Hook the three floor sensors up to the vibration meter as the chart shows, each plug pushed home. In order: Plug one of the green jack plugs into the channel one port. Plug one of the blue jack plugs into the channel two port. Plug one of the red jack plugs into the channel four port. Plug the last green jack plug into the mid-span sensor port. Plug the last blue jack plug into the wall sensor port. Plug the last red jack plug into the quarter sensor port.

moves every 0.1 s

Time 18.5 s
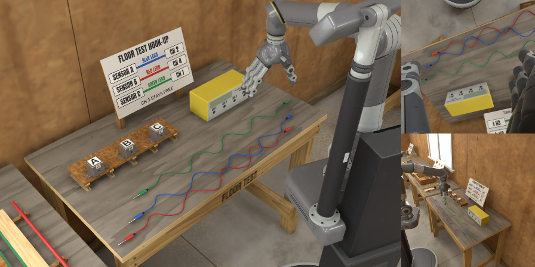C539 R566733604500600500406500465152t500408676i530590678m500590678r470590678e620643524

hold
Ri500503499r500503499
Ri500513494r500513494
Ri500520490r500520490
Ri500528482r500528482
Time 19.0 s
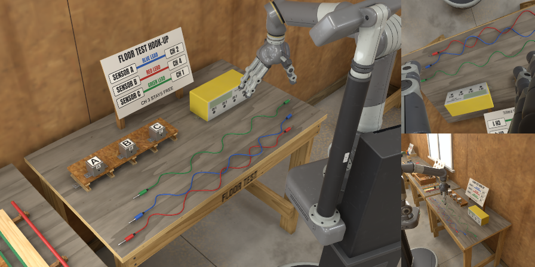C539 R566733604500600500406500465152t500408676i530605672m500590678r470605672e620643524

Ri500522485r500522485
Ri500515489r500515489
Ri500508494r500508494
hold
hold
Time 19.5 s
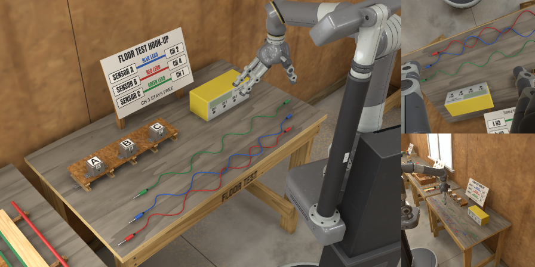C539 R566733604500600500406500465152t500407676i530624657m500590678r470624657e620643524

B505500504
B518500513
B534501523
B543501530
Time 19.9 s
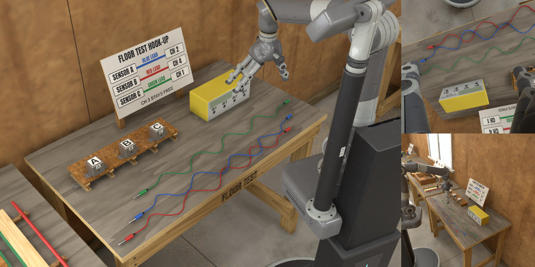C539 R558732610500600500408500461152t500407676i530625657m500590678r470625657e616643530

B544501530
B536501525
B521500516
hold
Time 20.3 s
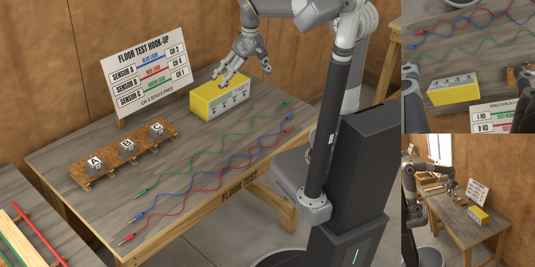C539 R546733618500600500411500455152t500407676i530625657m500590678r470625657e609643544

hold
hold
hold
hold
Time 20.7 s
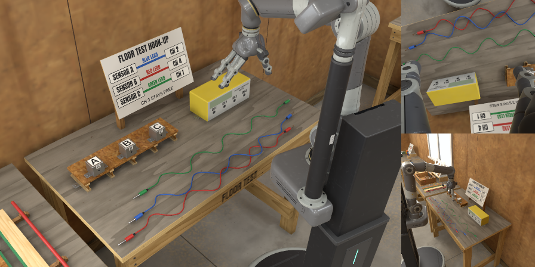C539 R546733618500600500411500455152t500407676i530625657m500590678r470625657e609643544

hold
R507507508500504500500t500504500m500496500
R513515518500509500500t500512500m500488500
R517520523500511500500
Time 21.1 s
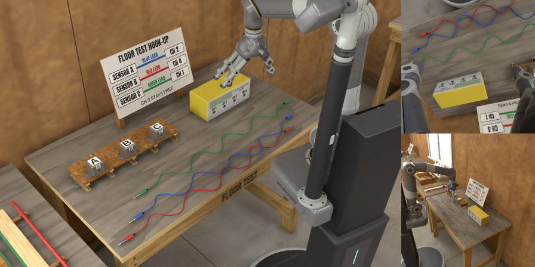C539 R550737623500600500407500463144t500415677i530625657m500582679r470625657e607643545

R518520523500511500500t500510499m500490499
R517519523500511500500t500508499m500490499
R517519523501511500500t500507500m500489500
R518520524501511500500t500507500m500488500
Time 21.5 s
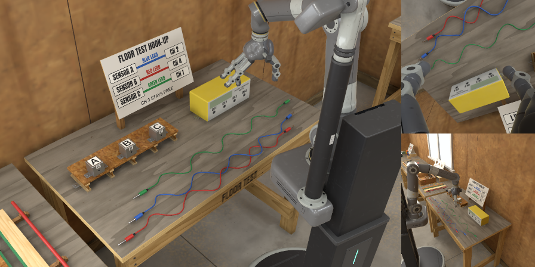C539 R558746633500600500402500480122t500424676i530625657m500569678r470625657e603643551

R518520523501511500500t500507500m500487500
R517519523501511500500t500507500m500488500
R517519523500511500500t500508500m500488500
R517519523500510500500t500508499m500488500
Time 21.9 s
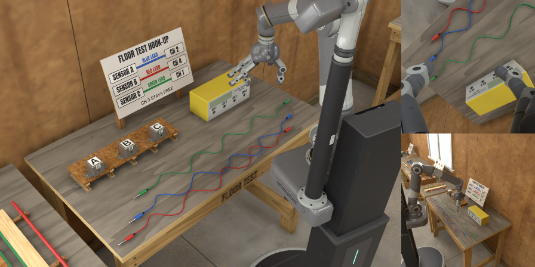C539 R566755643500600499400500497099t500432676i530625657m500555678r470625657e598645559

R518520523501510500500t500509500m500488497
R518520523501511500500t500509500m500488492
R518519523501511500500t500510500m500487486
R517519523501511501500t500510500m500488485
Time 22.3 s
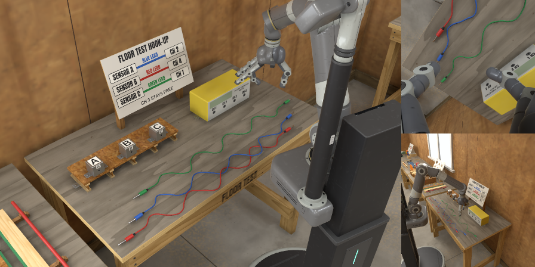C539 R573763654500600499401500514073t500442676i530625657m500538668r470625657e594648568

R517520522501511500500t500510500m500489490
R518520523501511500500t500510497m500490495
R517519524501511500500t500512490m500491498
R518519523501511500500t500512486
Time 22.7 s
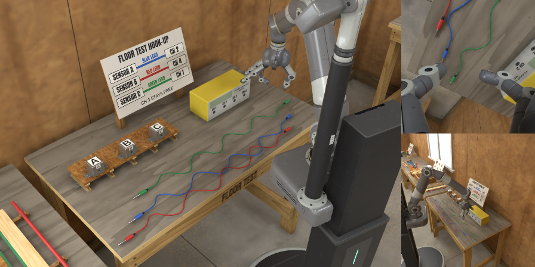C539 R581772664500600500405500531047t500456671i530625657m500526660r470625657e590653578

R517520523501511500500t500511485m500497500
R517520523501511500500t500511489
R518520523500511500500t500508494
R518519523500511500500t500507498e494516524
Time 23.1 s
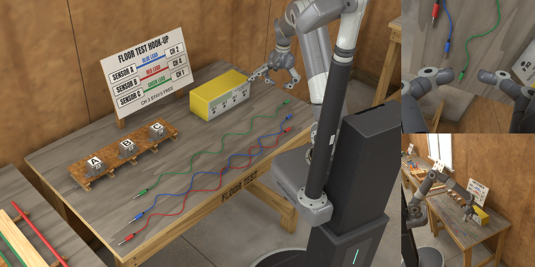C539 R589781675500600499412501547033t500468657i530625657m500525660r470625657e588659590

R518519523501511500500t500505500e495517523
R516520523501511500500t500499501m500499500
R518520523501511500500t500499500i500498501m500496498r500498501
R518519523501511500500t500503501i500499500m500499500r500499500
